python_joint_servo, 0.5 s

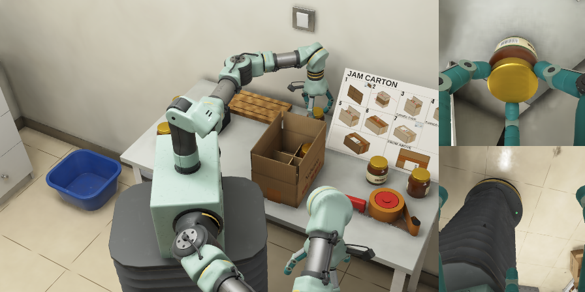R joints 115 62 -75 123 -118 148 -30, 330 -298 301, 0 0 -100, -76 -64 0, 142, tips 0 -82 147, 71 41 147, -71 41 147. L joints 87 73 -86 67 -122 107 83, 461 601 87, 4 -6 -100, -54 84 -7, 54, tips 0 36 146, 30 -17 146, -30 -17 146. Torso joints 302. Base. Camera 149 -1057 1380, -3 76 -65, 100 -2 -7
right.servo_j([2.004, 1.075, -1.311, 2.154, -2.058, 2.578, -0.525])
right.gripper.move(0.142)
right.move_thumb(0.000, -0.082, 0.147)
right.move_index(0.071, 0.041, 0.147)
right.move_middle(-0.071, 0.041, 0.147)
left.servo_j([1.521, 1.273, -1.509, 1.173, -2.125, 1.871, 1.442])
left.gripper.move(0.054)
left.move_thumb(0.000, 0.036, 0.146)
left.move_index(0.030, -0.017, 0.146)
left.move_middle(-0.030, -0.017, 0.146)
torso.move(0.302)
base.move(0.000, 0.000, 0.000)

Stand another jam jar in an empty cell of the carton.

right.servo_j([2.005, 1.078, -1.311, 2.156, -2.057, 2.579, -0.527])
left.servo_j([1.699, 1.264, -1.541, 1.167, -2.241, 2.084, 1.340])
left.gripper.move(0.037)
left.move_thumb(0.000, 0.027, 0.144)
left.move_index(0.017, -0.011, 0.142)
left.move_middle(-0.018, -0.010, 0.143)
